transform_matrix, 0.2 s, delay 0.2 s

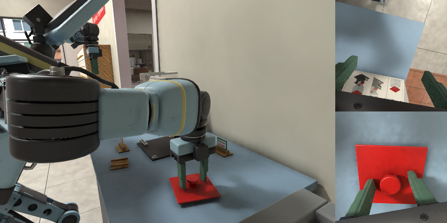R 466 -441 31, -1 0 -100, 100 -1 -1, 56. L 333 275 315, 0 0 -100, 0 100 0, 110. Base. Camera 207 -829 338, 43 87 -24, 89 -45 -4
right matrix: 0.005 1.000 -0.006 0.466 1.000 -0.005 0.000 -0.441 0.000 -0.006 -1.000 0.031; gripper: 0.056
left matrix: -1.000 0.000 0.000 0.333 0.000 1.000 0.000 0.275 0.000 0.000 -1.000 0.315; gripper: 0.110
base: 0.000 0.000 0.000

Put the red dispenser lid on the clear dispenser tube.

right matrix: 0.005 1.000 -0.004 0.466 1.000 -0.005 0.000 -0.441 0.000 -0.004 -1.000 0.027
